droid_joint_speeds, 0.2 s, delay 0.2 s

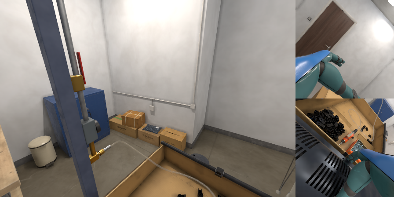R joints 60 71 -70 40 85 -93 123, 537 -641 29, 21 24 -95, -77 -57 -31, 96, tips 15 -24 117, 21 111 121, 4 112 122. L joints 36 32 -5 131 -13 -84 119, 618 254 395, 95 -30 -3, -30 -95 -8, 96, tips 15 12 123, 21 -106 124, 4 -106 125. Torso joints 635. Base. Camera 372 -1213 552, -94 10 -33, 12 99 -3

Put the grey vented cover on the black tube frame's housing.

[-0.04, 0.01, 0.01, -0.01, 0.01, 0.03, -0.02, 0.00, 0.000, 0.000, 0.000, 0.000, 0.000, 0.000, 0.000, 0.000, 0.000, 0.00, 0.00, 0.00, 0.00, 0.00, 0.00, 0.00, 0.00, 0.000, 0.000, 0.000, 0.000, 0.000, 0.000, 0.000, 0.000, 0.000, 0.000, 0.000, 0.000, 0.00]
